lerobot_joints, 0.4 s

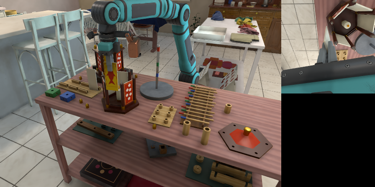R joints 17 24 64 0 92 -118, 856 -244 1005, 0 0 -100, -98 -18 0, 3. Camera 1522 172 1336, -79 -33 -51, -38 93 0
{"j1.pos": 17.1, "j2.pos": 23.8, "j3.pos": 63.9, "j4.pos": 0.0, "j5.pos": 91.9, "j6.pos": -117.6, "grip.pos": 3}

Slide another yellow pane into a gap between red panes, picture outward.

{"j1.pos": 17.1, "j2.pos": 23.3, "j3.pos": 72.7, "j4.pos": -0.1, "j5.pos": 83.6, "j6.pos": -117.6, "grip.pos": 0}
